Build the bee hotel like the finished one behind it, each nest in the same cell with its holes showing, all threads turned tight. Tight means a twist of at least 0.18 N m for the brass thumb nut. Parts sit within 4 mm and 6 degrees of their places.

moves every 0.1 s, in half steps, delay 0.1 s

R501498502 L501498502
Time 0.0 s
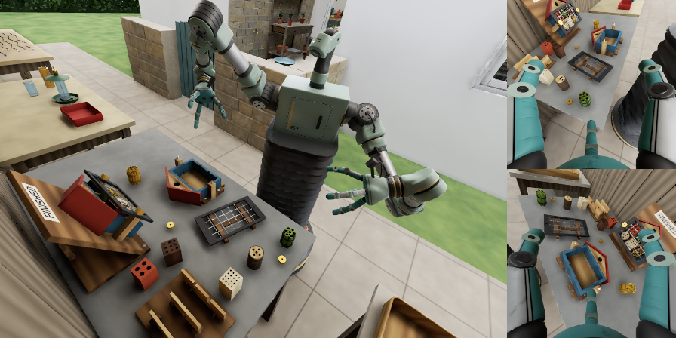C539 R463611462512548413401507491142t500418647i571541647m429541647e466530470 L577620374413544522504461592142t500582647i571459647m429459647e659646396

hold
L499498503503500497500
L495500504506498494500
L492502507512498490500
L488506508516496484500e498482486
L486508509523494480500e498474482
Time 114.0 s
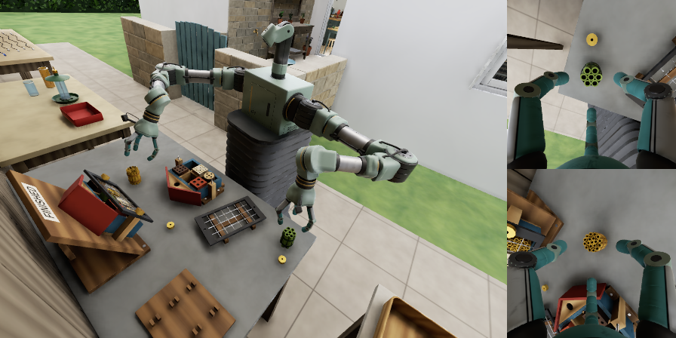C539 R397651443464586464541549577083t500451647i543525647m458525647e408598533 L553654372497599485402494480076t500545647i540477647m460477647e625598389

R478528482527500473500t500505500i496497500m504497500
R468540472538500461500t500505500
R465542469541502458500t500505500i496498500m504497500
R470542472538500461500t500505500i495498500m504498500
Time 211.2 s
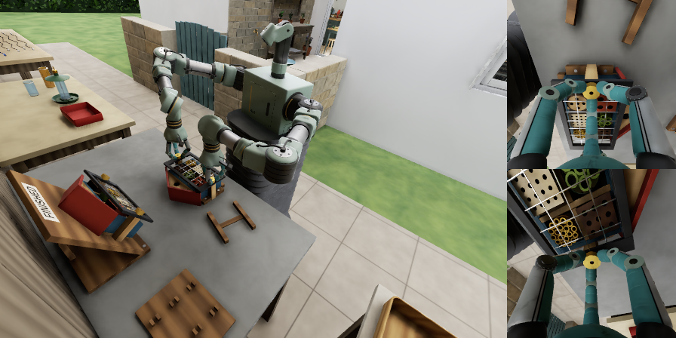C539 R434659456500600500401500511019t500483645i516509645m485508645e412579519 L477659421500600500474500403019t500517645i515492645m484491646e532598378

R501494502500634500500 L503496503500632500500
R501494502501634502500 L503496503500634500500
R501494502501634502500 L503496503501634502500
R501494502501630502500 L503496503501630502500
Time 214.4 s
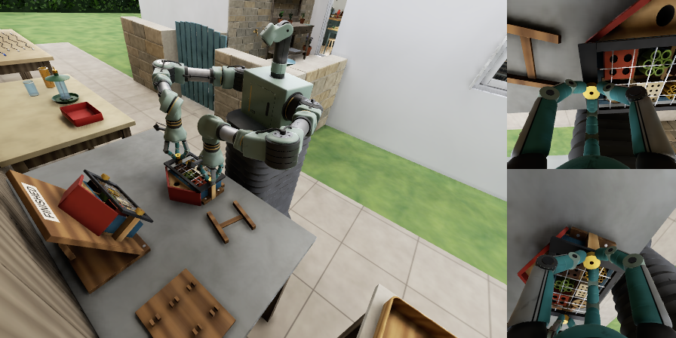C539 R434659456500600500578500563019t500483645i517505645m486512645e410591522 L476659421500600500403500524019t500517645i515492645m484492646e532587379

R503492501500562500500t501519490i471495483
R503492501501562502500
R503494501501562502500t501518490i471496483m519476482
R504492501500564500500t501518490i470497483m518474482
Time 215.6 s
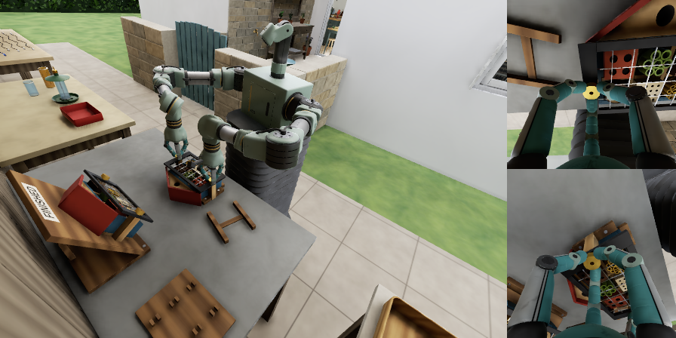C539 R434659456500600500599500486019t500484645i516503645m487514645e410597522 L477659420500600500403500524019t500517645i515491645m484492646e532587379

Rt502518490 Lt499481489i477514484m529513480
Rt502518490i468505483m516468480
Rt501514493i475502487m515475485
R502494499t500505498i492499497m506493497 L503496503500504500500
R503492497t500499500i501500500m500501500 L503494503500510500500
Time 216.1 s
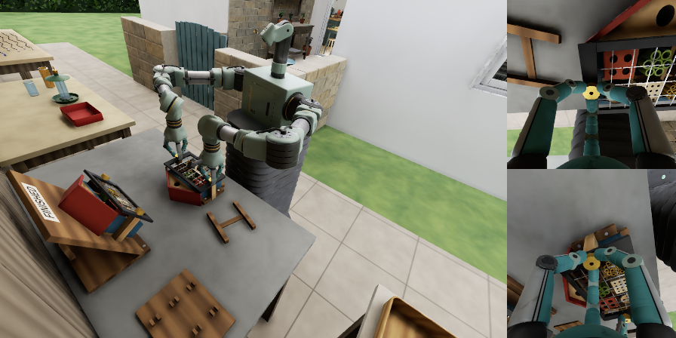C539 R434659456500600500600500490019t500484645i516504645m485513645e410597522 L477659420500600500403500524019t500517645i515491645m484492645e532587379

Rt500498500i501502500m498500500 L503494503500518500500
Rt500497500i501503500m496500500 L503494503500528500500
Rt500496500i501503500m496501500 L503494503500536500500
Rt500493501i504507500m494501501 L503494503500540500500
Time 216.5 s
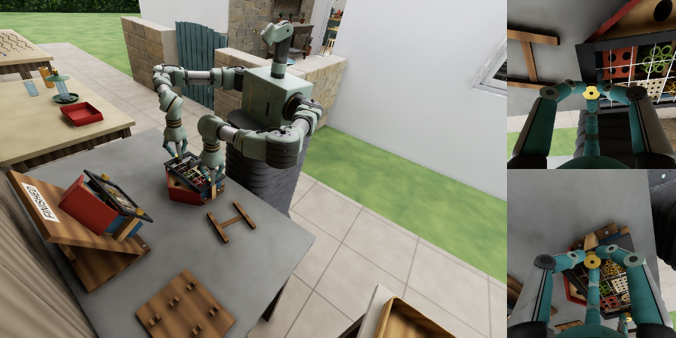C539 R434659456500600500599500490025t500481645i520504646m484514646e410596522 L477659420500600500405500531019t500517645i515491645m484492646e532586379

Ri505508500m495500501 L503494503500540500500
Rt500496501i504508501m496499501 L503494503500540500500
Ri501504500m497499500 L505494503500540500500t499481490m530512480
Rt500498500i500501500 L505494503500542500500
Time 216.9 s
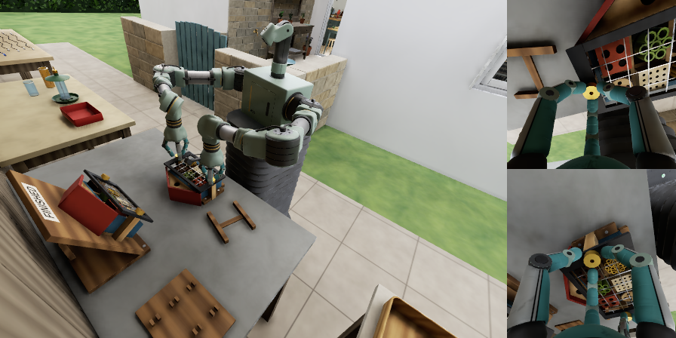C539 R434659455500600500599500489037t500474646i524512646m478514646e410596521 L477659421500600500414500551019t500517645i514490645m483493645e531585379

Rt500499500i499500500 L505494503500542500500t499481489i479517484m531510480
L505494503500540500500
L503494501500528500500t499481489i478519483m530507481
Lt499481490i478521483m530505482
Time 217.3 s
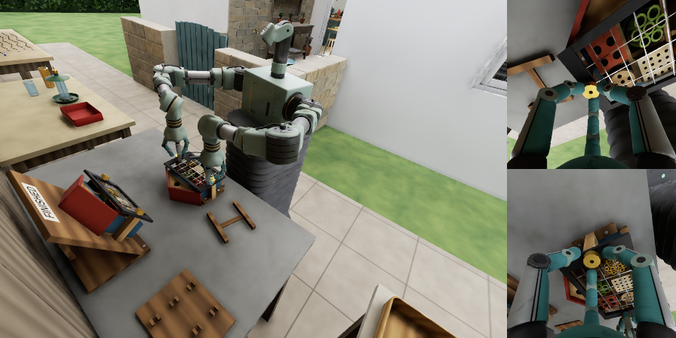C539 R434659456500600500599500489039t500473646i524514646m477514646e410596522 L477659421500600500428500569018t500517645i514488645m484496645e531584379

hold
Lt499482490i479523483m531504481
hold
Lt499482490i480524482m531503481
L502496499500504500500t499482490m531502481
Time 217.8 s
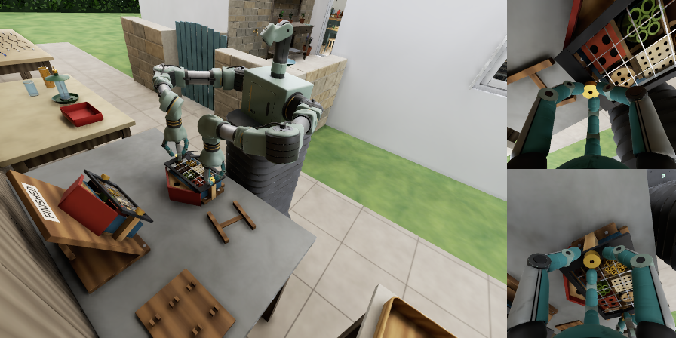C539 R434659456500600500599500489039t500473646i524514646m477514646e410596522 L477659421500600500432500573018t500517645i514488645m485496645e531583379

L503496501500508500500t499482490i480524482
L503494501500514500500t499482490m531502481
L503494501500518500500t499482490i480525482
L503494501500526500500t499482490m531501481
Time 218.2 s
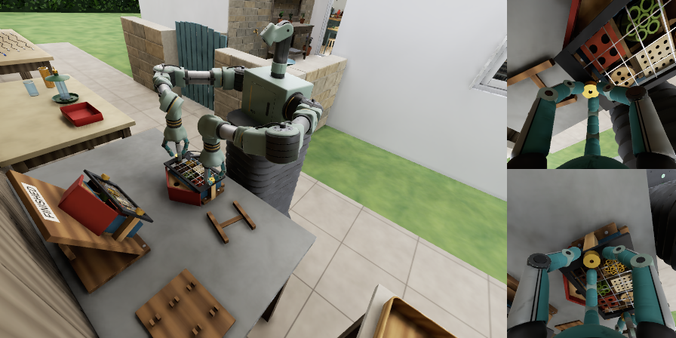C539 R434659456500600500599500489039t500473646i524514646m477514646e410596522 L477659421500600500434500575018t500517645i515488646m485495645e531583379

L503494501500532500500t499482490m531501482
L503494501500538500500t499482490
L503496501500538500500
L503496501500534500500t499482491i480526482m531500482
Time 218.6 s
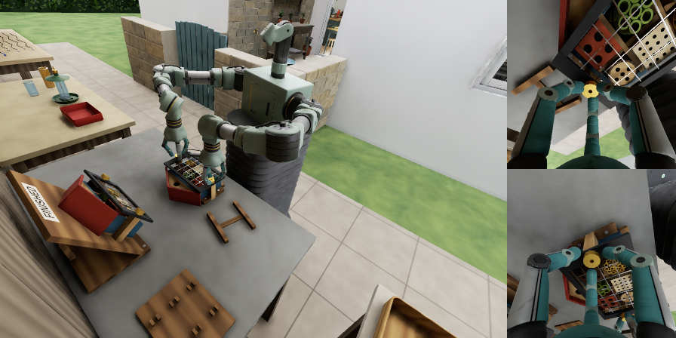C539 R434659456500600500599500489039t500473646i524514646m477514646e410596521 L477659421500600500447500585018t500517645i516488646m486495645e531582380

Lt499482490i480527481
R501498502
Lt499482490m531499482
hold
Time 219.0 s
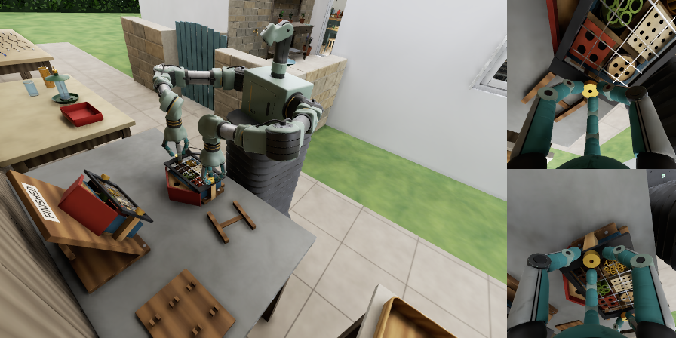C539 R434659456500600500599500489039t500473646i524514646m477514646e410596521 L477659421500600500459500591018t500517645i516488646m486495644e531581380

Lt499482490i480528480m531498482
Rt500495500i504502500m496502500 Lt499486493i482521485m525501486
R503496501t500489500i509505500m491505500 L501494502t500495498i494507497m508501497
Lt500501500i501500500m499500500
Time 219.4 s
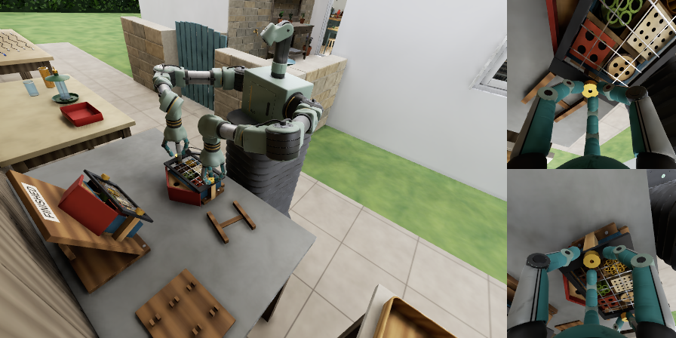C539 R434659456500600500599500489043t500470646i525515646m475515646e410596522 L477659421500600500459500591019t500517645i516488646m486495645e531581380

R503494501 L501492502t500502500i502500500m498499500
R503488501 L503486501t500503500i503500500m498498500
R503464501 L502462499499500503500t500504500i503499500m498497500
R499438504497496505500 L505436494497496505500t500513501i511495500m488490501
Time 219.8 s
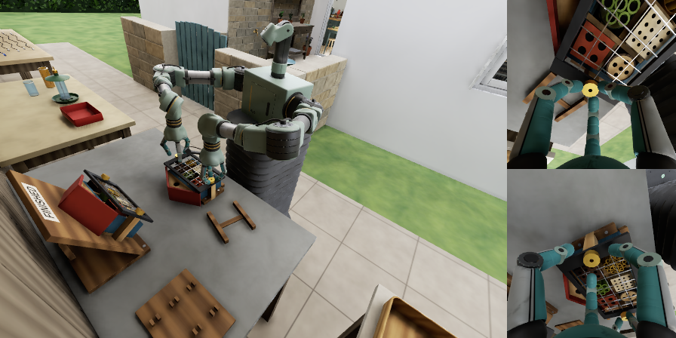C539 R434658456500600500599500489059t500462646i532519646m468519646e410596522 L477657421500600500460500591025t500520645i519487646m483494645e531581380

R482424522487486519500 L518422469488486521500t500516501i513494500m485489501
R461424544477474533500 L531424440477474534500t500513501i511495500m487490501
R443440566470466545500 L547442410473466546500
R430454579471462549500 L552456391473462548500i503499500
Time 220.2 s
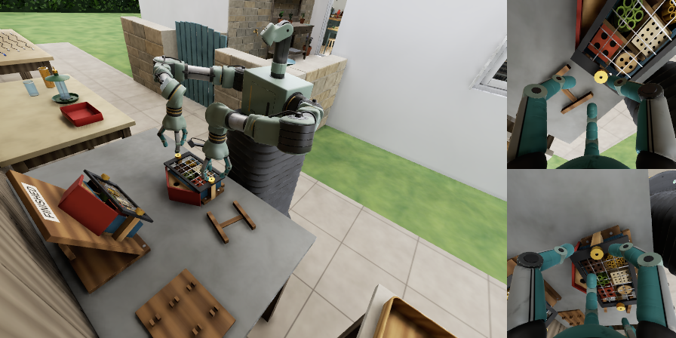C539 R430647459490599492599510498060t500462646i532519646m468519646e409589526 L479646415489599492452502588056t500536646i531481646m469483646e538574379

R418468587483460545500 L554470378479458538500t500501500
R408474588496460539500 L552476372484458528500
R415480582500466534500 L547482384486462523500
R431484568501472529500 L540486408490470520500
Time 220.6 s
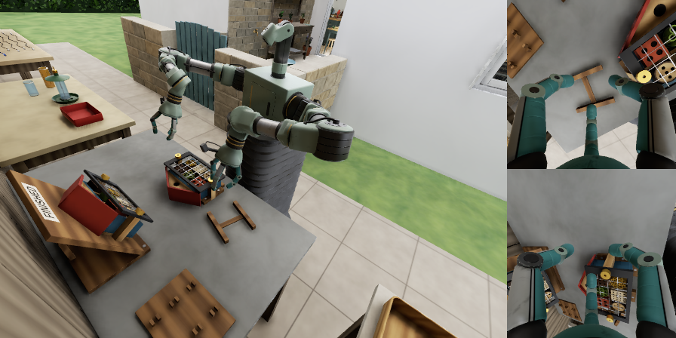C539 R416641472470593477592535517060t500462646i532519646m468519646e408584548 L487641395472593475433499574059t500538647i533481646m467481646e561574374

R459488542498482521500 L526490443492482515500
hold
hold
hold
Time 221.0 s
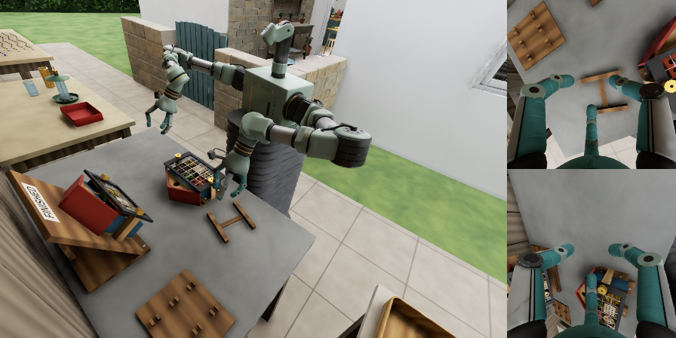C539 R408640479462588473585545526060t500462646i533519646m468519646e409584561 L491640385467589468426496567059t500538647i533481646m467481646e573577373

R501498502
hold
hold
hold
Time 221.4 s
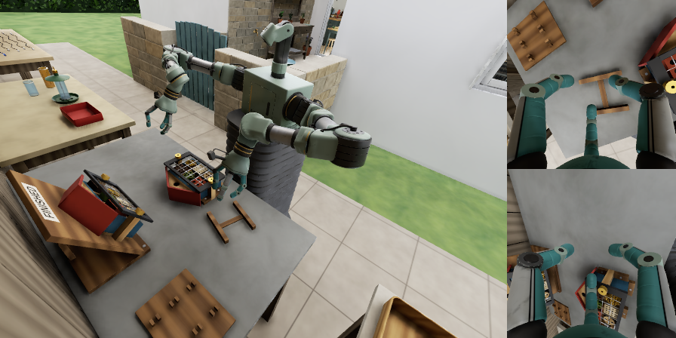C539 R408640479462588473585545526060t500462646i533519646m468519646e409584561 L491640385468589468426497567059t500538647i533481646m467481646e573577373

L501500502
hold
hold
hold
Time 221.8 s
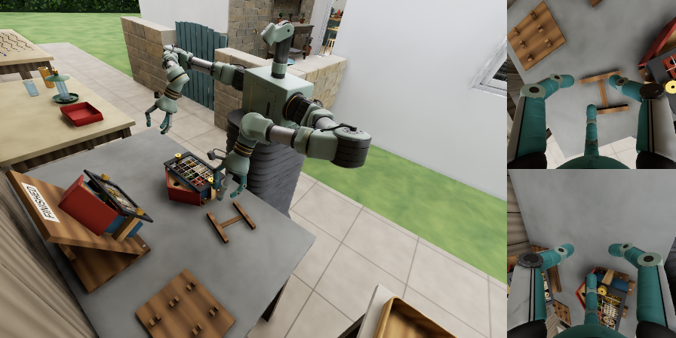C539 R408640479462588473585545526060t500462646i533519646m468519646e409584561 L491640385468589468426497567059t500538647i533481646m467481646e573577373

hold
hold
hold
hold
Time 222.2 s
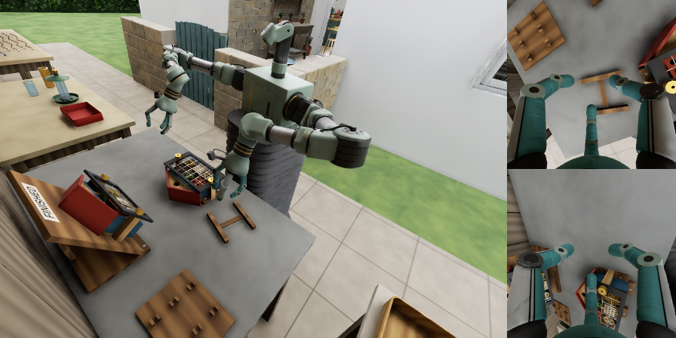C539 R408640479462588473585545526060t500462646i533519646m468519646e409584561 L491640385468589468426497567059t500538647i533481646m467481646e573577373

hold
hold
hold
hold
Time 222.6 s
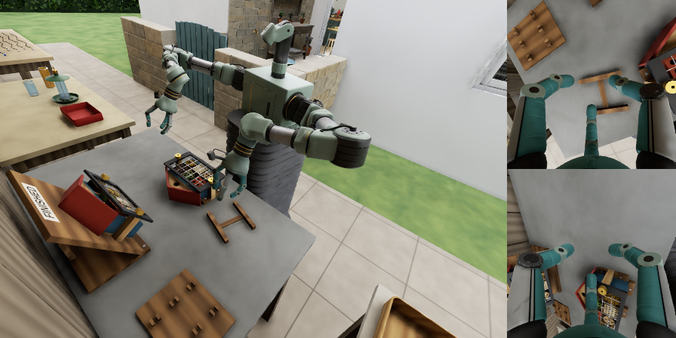C539 R408640479462588473585545526060t500462646i533519646m468519646e409584561 L491640385468589468426497567059t500538647i533481646m467481646e573577373

done
